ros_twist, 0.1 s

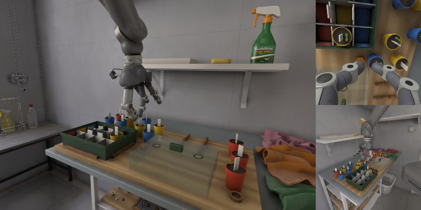R 499 277 150, 10 9 -99, 77 62 14, 13, tips 0 -19 176, 30 123 159, 0 17 178, -30 125 157. Base. Camera 326 -269 294, 42 89 -19, 91 -42 3

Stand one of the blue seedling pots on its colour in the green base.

twist: {linear: {x: 0.129, y: -0.002, z: -0.034}, angular: {x: 0.00, y: -0.05, z: 0.03}}
gripper: {position: 0.013}
thumb: {thumb_x: 0.000, thumb_y: 0.000, thumb_z: 0.000}
index: {index_x: 0.000, index_y: 0.000, index_z: 0.000}
middle: {middle_x: 0.000, middle_y: 0.000, middle_z: 0.000}
ring: {ring_x: 0.000, ring_y: 0.000, ring_z: 0.000}
cmd_vel: {linear: {x: 0.000, y: 0.000}, angular: {z: 0.00}}
